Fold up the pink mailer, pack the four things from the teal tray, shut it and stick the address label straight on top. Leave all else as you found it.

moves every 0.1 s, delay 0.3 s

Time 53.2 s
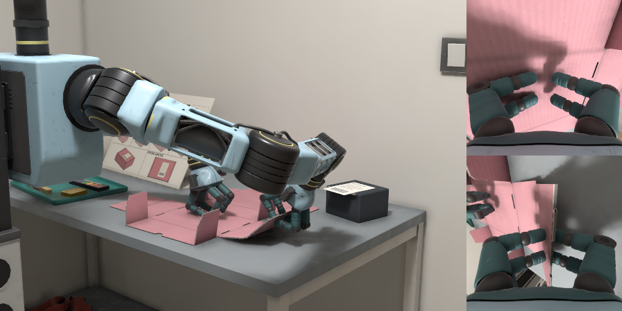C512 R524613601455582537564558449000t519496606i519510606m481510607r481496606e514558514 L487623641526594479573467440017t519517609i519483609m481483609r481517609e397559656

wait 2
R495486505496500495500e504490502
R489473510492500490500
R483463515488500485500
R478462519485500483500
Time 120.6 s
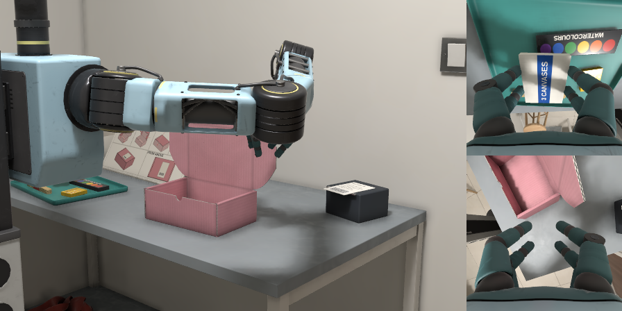C512 R518570607474592529589511544035t519474631i519525631m481525631r481475631e519537517 L372604718500600501570501429064t519540631i519460631m481460631r481540631e325540658

L558488442499496499500e521506512
L558488442499497500500
L558488441499497500500
L558488442499497500500
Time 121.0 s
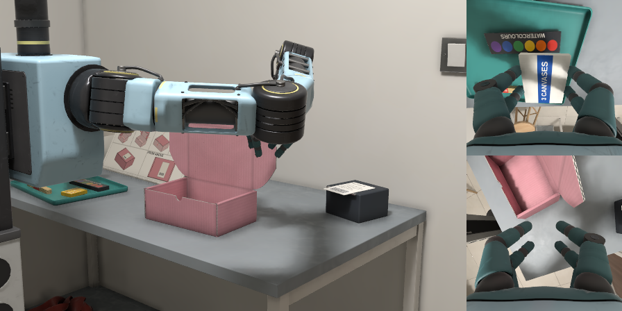C512 R518570607474592529589511544035t519474631i519525631m481525631r481475631e519537517 L391600700500600501573501432064t519540631i519460631m481460631r481540631e326541659

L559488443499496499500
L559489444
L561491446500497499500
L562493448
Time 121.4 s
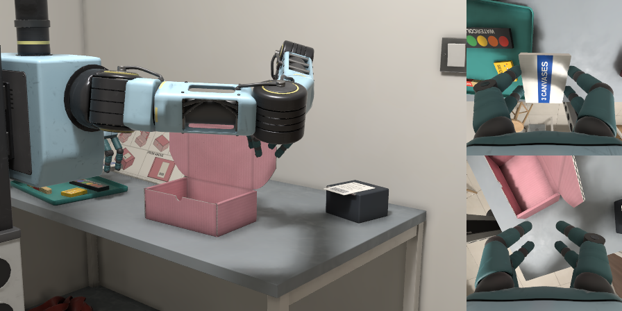C512 R519570607474592529589511544035t519474631i519525631m481525631r481475631e519537517 L410597681499600500576501435064t519540631i519460631m481460631r481540631e336544664

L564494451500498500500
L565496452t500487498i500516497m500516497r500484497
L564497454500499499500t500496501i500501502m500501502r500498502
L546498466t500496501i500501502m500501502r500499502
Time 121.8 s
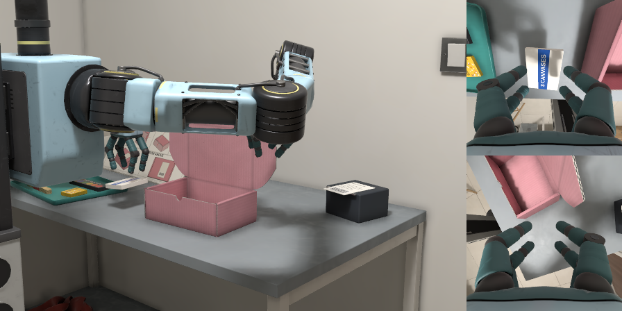C512 R519570607474592529589511544035t519474631i519525631m481525631r481475631e519537517 L431594664500600500578500438046t519533630i519471630m481471630r481529630e355549668

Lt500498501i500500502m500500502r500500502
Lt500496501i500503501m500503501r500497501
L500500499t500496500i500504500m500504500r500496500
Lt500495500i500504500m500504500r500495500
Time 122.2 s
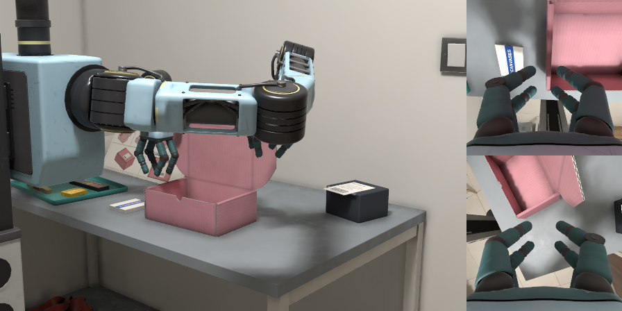C512 R519570607474592529589511544035t519474631i519525631m481525631r481475631e519537517 L452592649499600500579501439031t519526631i519479630m481479630r481521630e378552667

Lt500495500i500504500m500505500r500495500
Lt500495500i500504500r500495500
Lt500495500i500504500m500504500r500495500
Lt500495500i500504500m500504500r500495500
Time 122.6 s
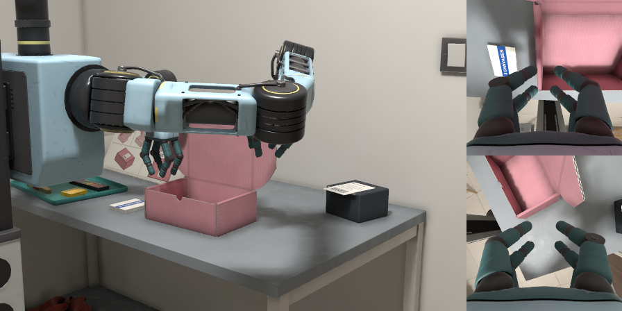C512 R519570607474592529589511544035t519474631i519525631m481525631r481475631e519537517 L454592648500600500579500439022t519521631i519483631m481482631r481517631e381552666

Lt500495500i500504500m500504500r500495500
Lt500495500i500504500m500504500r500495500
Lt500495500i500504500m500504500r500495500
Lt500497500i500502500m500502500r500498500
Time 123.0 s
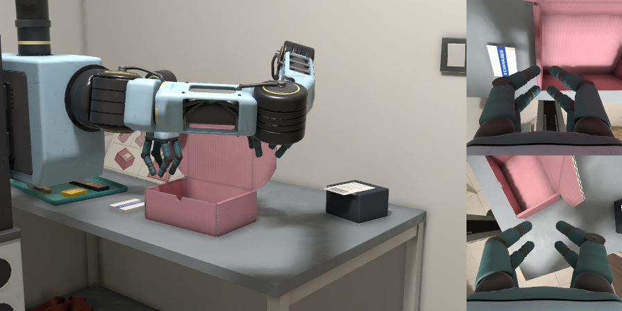C512 R519570606474592529589511544035t519474631i519525631m481525631r481475631e519537517 L454592648500600500579500439011t519515631i519487631m481487631r481511631e381552666

L490501505t500514500i500486500m500486500r500517500
L476504513500501500500t500527500i500473500m500473500r500530500
L460503525t500534500i500463500m500463500r500538500
L448501535500502500500t500528500i500470500m500470500r500530500
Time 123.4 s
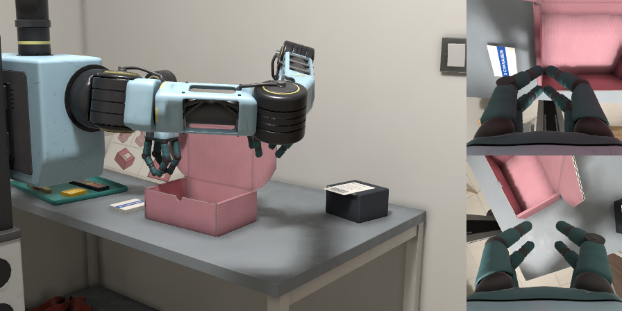C512 R519570606474592529589511544035t519474631i519525631m481525631r481475631e519537517 L454592648500600500579500439001t519509631i519491631m481491631r481506631e380552666

L449500536t500517499r500519499
L458503530500502500500
L472505519500502501500
L484505511
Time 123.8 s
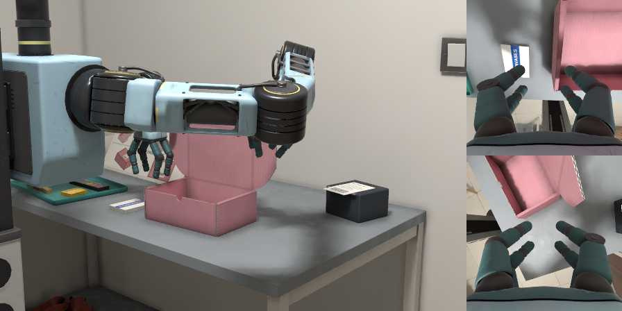C512 R519570606474592529589511544035t519474631i519525631m481525631r481475631e519537517 L443593654501600500578500438068t519543632i519459632m481459632r481541632e369551668

L492505505500501501500
L495505502
L497506501500501500500
L497506501
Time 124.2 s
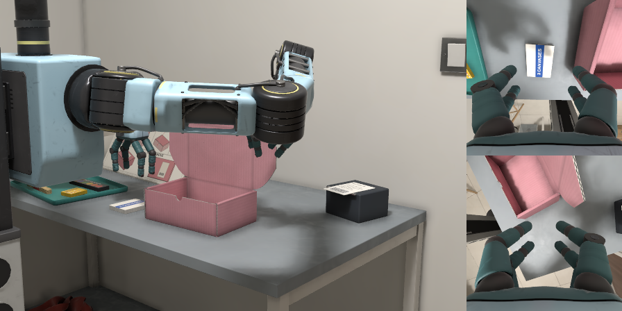C512 R519570607474592529589511544035t519474631i519525631m481525631r481475631e519537517 L432595662500600500577500436083t519550631i519451631m481450631r481550631e356550668

L498507501500501500500
L498507501500501500500
L498508500500502500500
L498508500
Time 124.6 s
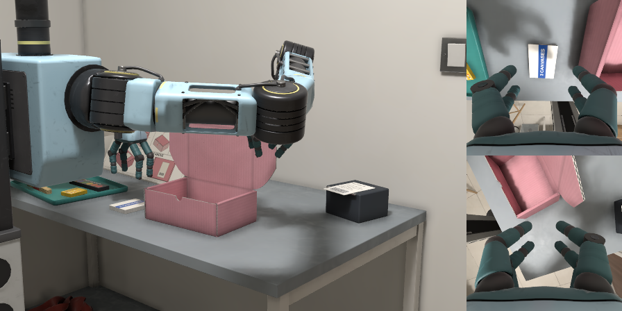C512 R519570607474592529589511544035t519474631i519525631m481525631r481475631e519537517 L431597663500600500576500435084t519550631i519450631m481450631r481550631e355550668

L499509500
L499509500500501500500
L499509500
L499508500500501500500
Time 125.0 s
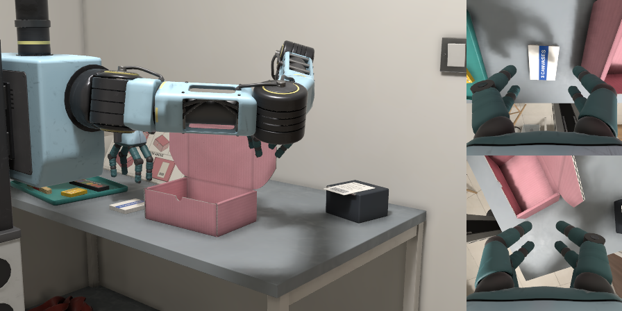C512 R519570607474592529589511544035t519474631i519525631m481525631r481475631e519537517 L431599664500600500575500434084t519550631i519450631m481450631r481550631e354551668

L499508499
L499508499500502500500
L499507499
L499504500
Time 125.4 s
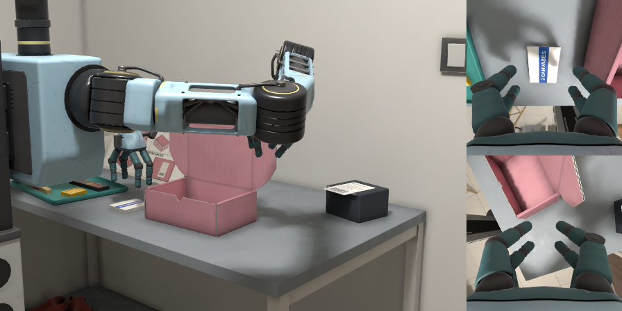C512 R519570607474592529589511544035t519474631i519525631m481525631r481475631e519537517 L431603664500600500574500433084t519550631i519450631m481450631r481550631e354552668

hold
hold
hold
hold
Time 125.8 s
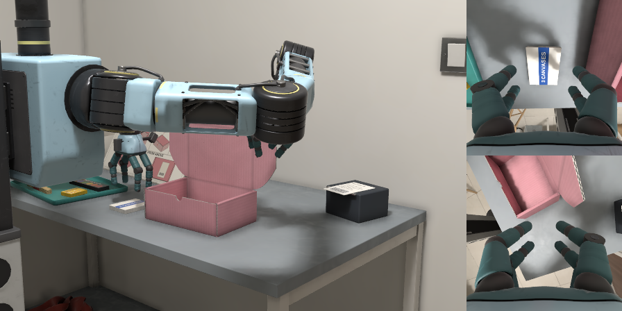C512 R519570607474592529589511544035t519474631i519525631m481525631r481475631e519537517 L431605664500600499573500432084t519550631i519450631m481450631r481550631e354553667

hold
hold
L499499500
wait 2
L499502500
L499513499
L499525499
L499530499
L499529499
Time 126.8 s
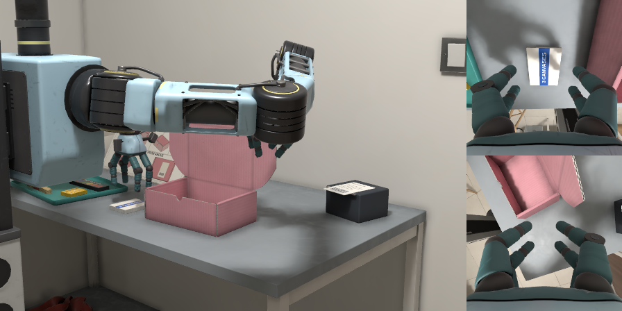C512 R519570607474592529589511544035t519474631i519525631m481525631r481475631e519537517 L431605664500600500573500432084t519550631i519450631m481450631r481550631e354553667

L499525499501500499500
L499522499
L499514499
L499507500
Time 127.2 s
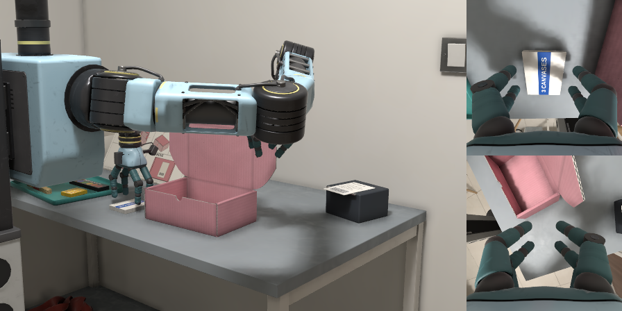C512 R519570607474592529589511544035t519474631i519525631m481525631r481475631e519537517 L431614664499600499573500432084t519550631i519450631m481450631r481550631e354556666

hold
Lt500494500i500504500m500504500r500495500
hold
Lt500494500i500504500r500495500
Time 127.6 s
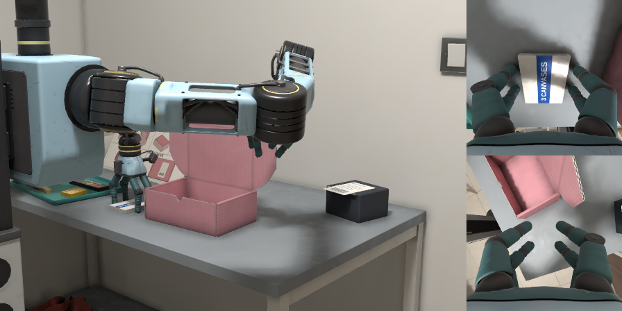C512 R519570607474592529589511544035t519474631i519525631m481525631r481475631e519537517 L430619664500600500573500432084t519550631i519450631m481450631r481550631e354557666

Lt500494500i500504500m500504500r500495500
Lt500494500i500504500m500504500r500495500
Lt500495500i500504500m500504500r500495500
Lt500495500i500505500m500504500r500495500
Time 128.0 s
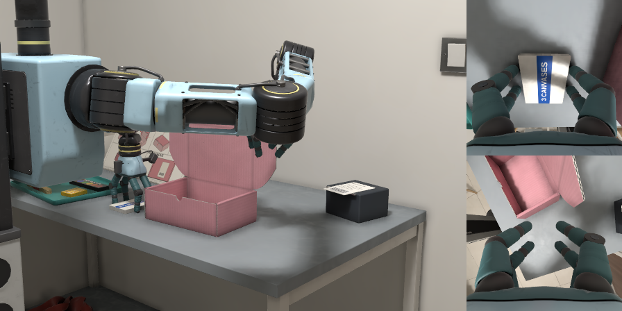C512 R519570607474592529589511544035t519474631i519525631m481525631r481475631e519537517 L430619664500600500573500432074t519544631i519454631m481453631r481546631e354557666

Lt500500501i500499500m500505500r500495500
Li500499500r500495500
Lm500499500r500499500
Lt500495499i500507500m500506500r500494500
Lt500491498i500515499m500514499r500487499
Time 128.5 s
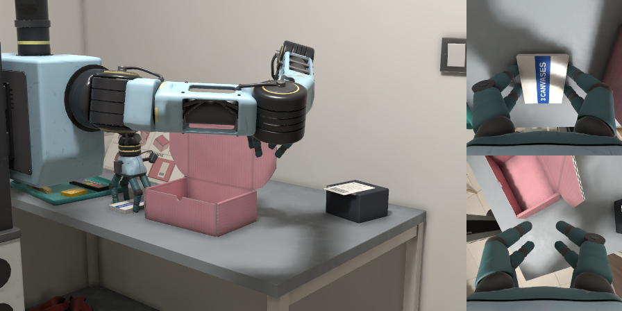C512 R519570607474592529589511544035t519474631i519525631m481525631r481475631e519537517 L430619664500600500573500432068t519540631i519455631m481456631r481540631e354557666

Lt500487498i500519499m500520499r500482498
hold
Lt500489499
hold
hold
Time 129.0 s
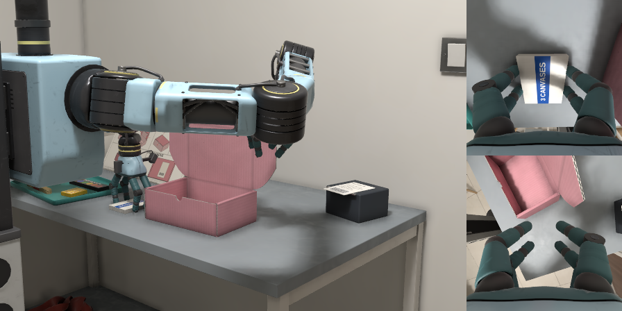C512 R519570607474592529589511544035t519474631i519525631m481525631r481475631e519537517 L430619664500600500573500432064t519538631i519458631m481458631r481538631e354557666

L499482499
L499462499500499500500
L500442498500496500500
L502434495500494500500
L514442487500493500500
L529456478500494500500
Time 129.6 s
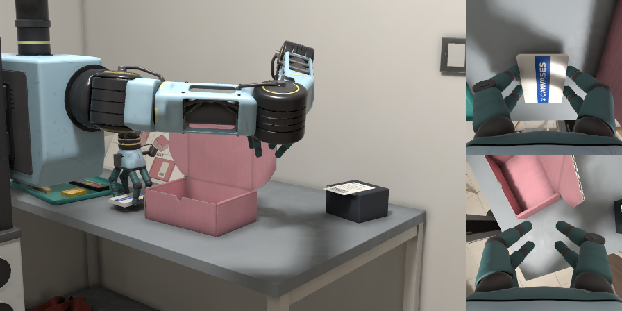C512 R519570607474592529589511544035t519474631i519525631m481525631r481475631e519537517 L430612664500600500574500432064t519538631i519458631m481458631r481538631e354556666

L545474468
L557486462
L562494457500499500500
L563498456500499500500
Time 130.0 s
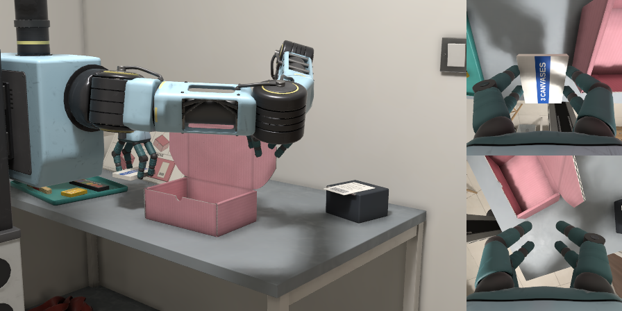C512 R518570607474592529589511544035t519474631i519525631m481525631r481475631e519537517 L434596661501600500578500437064t519538631i519458631m481458631r481538631e359551668

L557507460
L548519467
L533537479
L519552490
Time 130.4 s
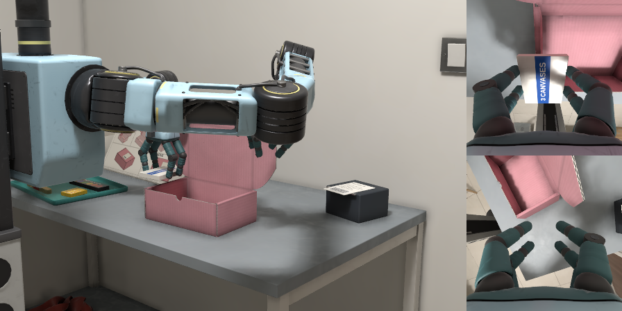C512 R519570607474592529589511544035t519474631i519525631m481525631r481475631e519537517 L457593646499600500579501439064t519538631i519458631m481458631r481538631e381552666

L507555497
L502549501
L499538501
L499527500t500492499i500513499m500513499r500487499
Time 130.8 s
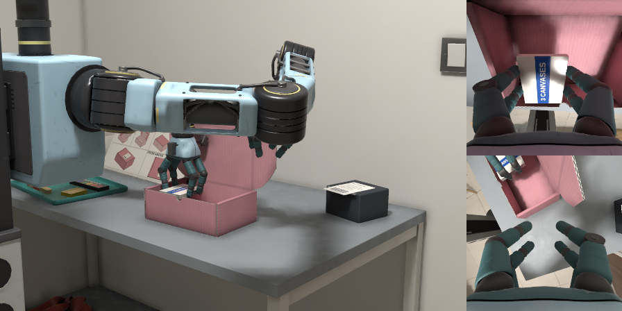C512 R519570606474592529589511544035t519474631i519525631m481525631r481475631e519537517 L468605639499600500579501439064t519538631i519458631m481458631r481538631e394555659

L498516500t500497500i500504500m500504500r500496500
Lt500501500i500499500m500499500r500501500
Lt500503500i500497500m500497500r500503500
Lt500505500i500495500m500495500r500505500
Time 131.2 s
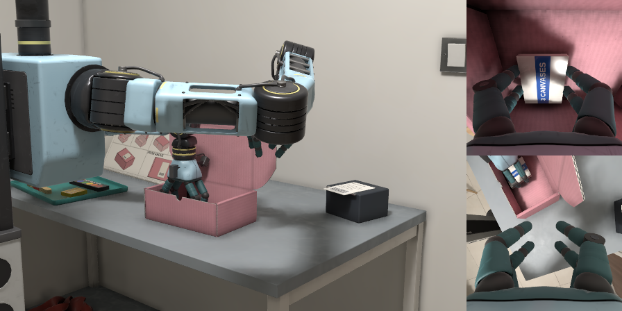C512 R519570606474592529589511544035t519474631i519525631m481525631r481475631e519537517 L468617640500600500579500439064t519538631i519458631m481458631r481538631e394561657

L499500500t500511500i500491500m500491500r500511500
Lt500509500i500494500m500493500r500512500
Lt500505500i500499500m500498500r500510499
Lr500504500
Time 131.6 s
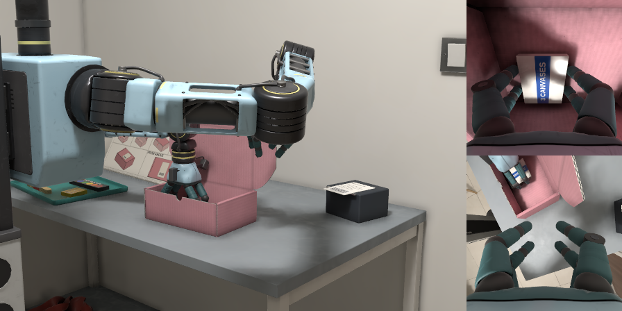C512 R519570606474592529589511544035t519474631i519525631m481525631r481475631e519537517 L468619640500600500579500439073t519542631i519453631m481454631r481542631e394561657

Lm500502500r500499500
Lr500497500
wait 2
L499480500
L498459499
